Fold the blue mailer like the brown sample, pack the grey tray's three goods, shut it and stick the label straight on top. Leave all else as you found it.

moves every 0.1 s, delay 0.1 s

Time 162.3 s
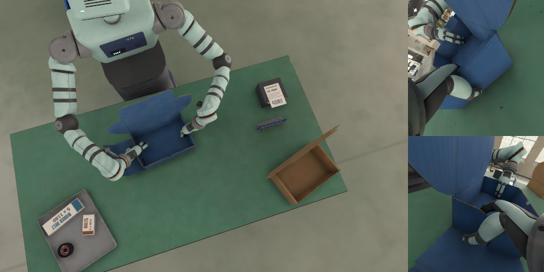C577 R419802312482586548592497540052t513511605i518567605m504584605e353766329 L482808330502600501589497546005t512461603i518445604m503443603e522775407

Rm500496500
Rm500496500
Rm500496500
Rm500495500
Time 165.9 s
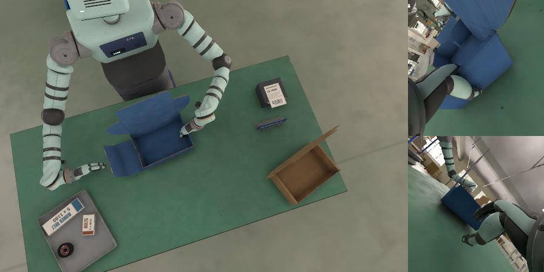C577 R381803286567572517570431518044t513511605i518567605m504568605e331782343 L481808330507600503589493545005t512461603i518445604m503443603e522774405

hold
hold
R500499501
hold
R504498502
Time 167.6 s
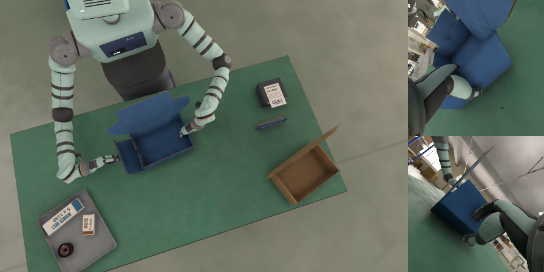C577 R400795295569570520567428519044t513511605i518567605m503567606e335789348 L481808330507600503589493545005t512461603i518445604m503443603e522774405

R520489509500497500500
R520491509500498499500
R521493509500498500500
R521495510500497500500i500502501
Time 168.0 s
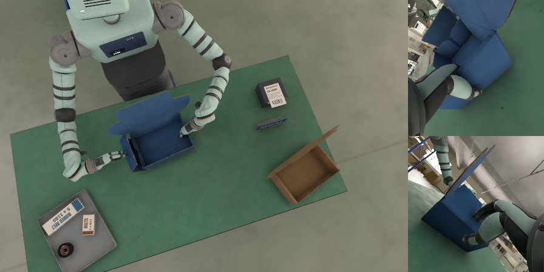C577 R408791298568569523566428522043t513511605i518567605m503567606e339789347 L481808330507600503589493545005t512461603i518445604m503443603e522774405

R521497510500497500500
R520500509500497500500m501501499
R518501508i500499500
R515503507500498500500
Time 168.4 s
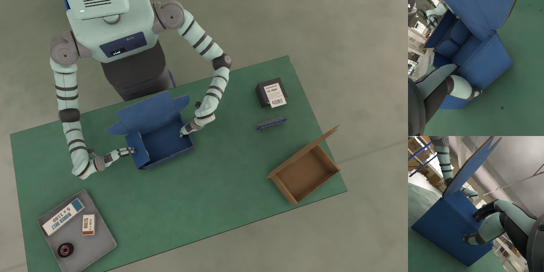C577 R416791302567569525565428524044t513511605i518569606m503567605e343790347 L481808330507600503589493545005t512461603i518445604m503443603e522774405

R512504506i500499499
R509506504500499500500 Lt505481490i499511497m501502500
R505509502m500500501
R502508501
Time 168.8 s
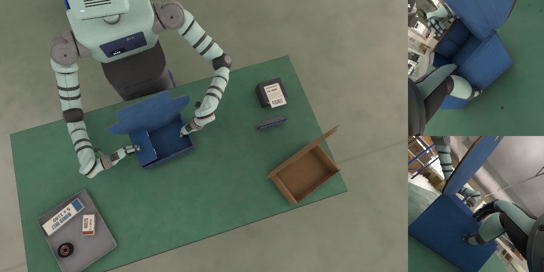C577 R422793304567569527564428526044t513511605i518568605m504568605e347791347 L481808330507600503589493545005t512461603i517445604m504443603e522774405

hold
hold
Rm500499500
hold
R501503501i499499500
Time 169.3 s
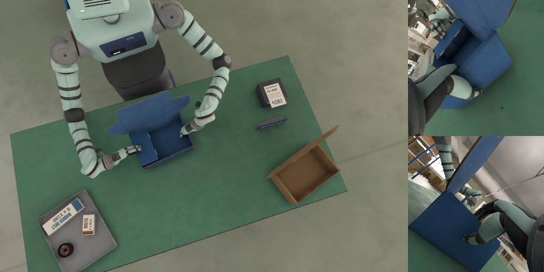C577 R422795304567569527564428526045t513511605i518568605m504569605e347792347 L481808330507600503589493545005t512461603i517445604m504443604e522774405

R501507501
R501510501499499501500m500498501
R500511500499500503500
R500511500498500506500i500498501
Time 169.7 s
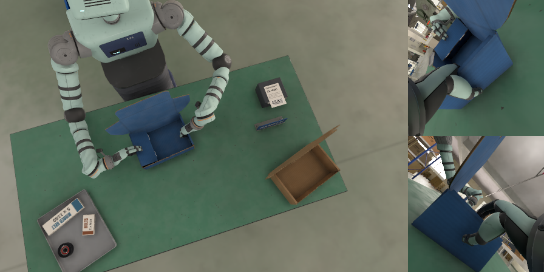C577 R422798304567570527564428527045t513511605i517568605m504569606e347792348 L481808330507600503589493545005t512461603i517445604m504443604e522774405

R501511500497500508500
R503509501495500511500i501497501
R505507501494500515500i501497500m500497499
R505507501494500516500
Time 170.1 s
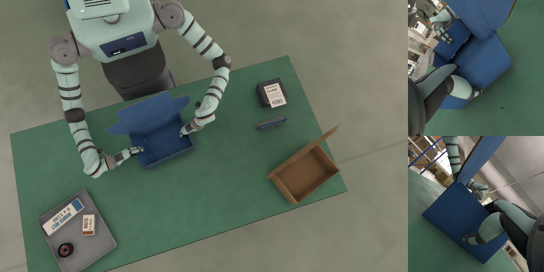C577 R423802304556579523573439530044t513511605i518568606m504568606e347791346 L481808330507600503589493545005t512461603i517445604m504443604e522774405

R505507501494500514500
R505508502495500510500
R504509502497500506500m499499500
R503508502499500504500
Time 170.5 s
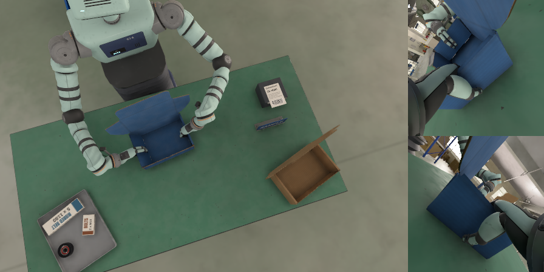C577 R425806305541590516583456534043t513511605i518567606m504567605e347789345 L481808330507600503589493545005t512461603i517445604m504443604e522774405

R503510502
R504512502499500502500i500500499
R505514503 L500504501
R506515503m501500500
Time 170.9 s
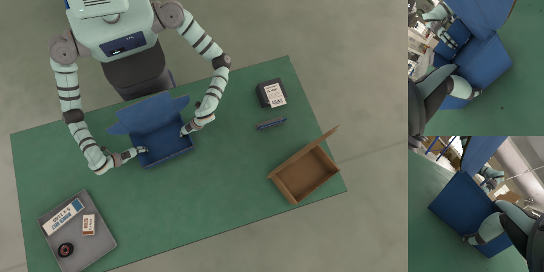C577 R425806305539591515584458534043t513511605i518566605m503567605e348789344 L481808330507600503589493545005t512461603i517445604m504443604e521774405

R505515503i499501500
hold
R503514502500500502500m500501500
hold
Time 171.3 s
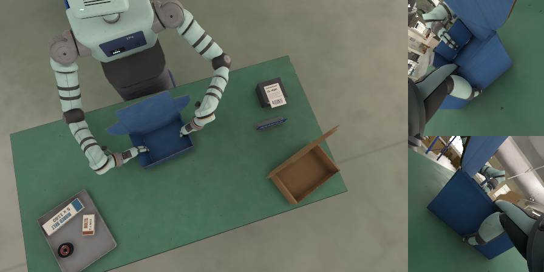C577 R426807305539591515584458534044t513511605i517567605m504567605e348789344 L481808330507600503589493545005t512461603i517445604m504443604e521774405

L500504501500500500500
R502511501i501496500m500495500 Lt506474484i500517493m500505498
R500508501500500501500i501495500 Lt507470479i500520491m500507497
R499504500m500495500 Lt507468478i500522490m500509497
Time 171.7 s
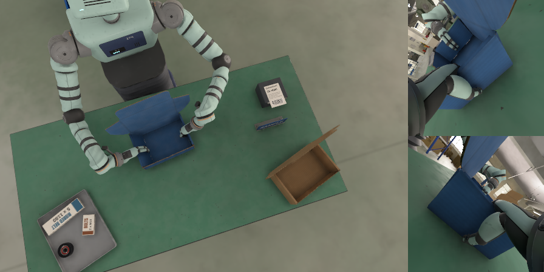C577 R425807305538591515585459535042t513511605i518565605m504566605e348789344 L481808330507600503589493545004t512461603i517445604m504443603e521774405

R498501500500500501500i500496500m500501500 Lt507467479
R498499500499500502500i500496500
R498498499498500504500t500503500i500499500m500498500 Lt508467478
R498498499497500507500t501520496i499489498m500492498
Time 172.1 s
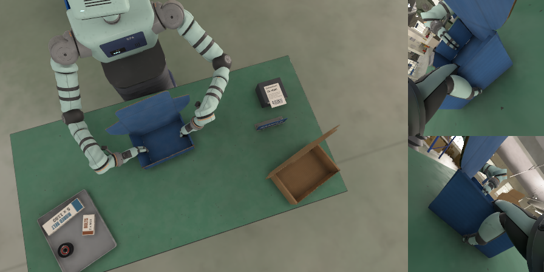C577 R425807305535593514586463535040t513511605i518562605m504565605e347788343 L481808330507600503589493545003t512461603i517445604m504444603e522774405

R498498500496500509500t503535489i499479494m500487496
R499499500496500510500t504537484i499476491m500487495
R500498501496500511500t504529486i499484493m500492497
R501498501496500510500t504531484i500487495m500490498
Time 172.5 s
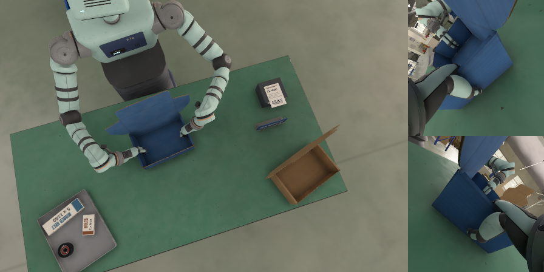C577 R423807304523597509590475536009t513527602i517545601m504552602e346785341 L481808330507600503589493545003t512461603i517445604m504444603e522774405

R501499501497500508500t504530484i500485494m500491499 L500504501
R501500502498500507500t504529484i498482492m501491498
R501500502498500507500t504530482i495479490m501488496
R501500501498500507500t505531482i499477489m501487495e507497497
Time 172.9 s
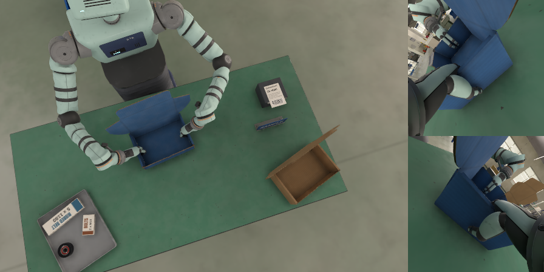C577 R422807304511599504592488537004t513532602i517547603m504548603e346782339 L481808330507600503589493545003t512461603i517445604m504444603e522774405

R501500500497500506500t505532481m500487495
R499499500498500505500
Rt505534479
hold
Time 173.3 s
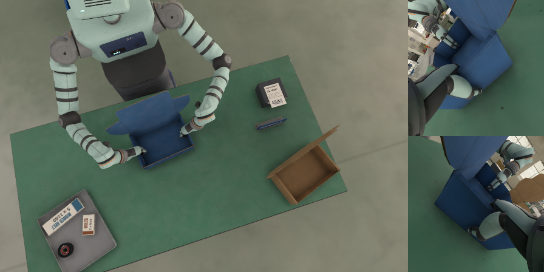C577 R423807304504600502593496537003t513530603i517545604m504546603e348781338 L481808330507600503589493545003t512460603i517445604m504444603e522774405

R498499499
R497499499
hold
R497499499t506534480m501488494
hold
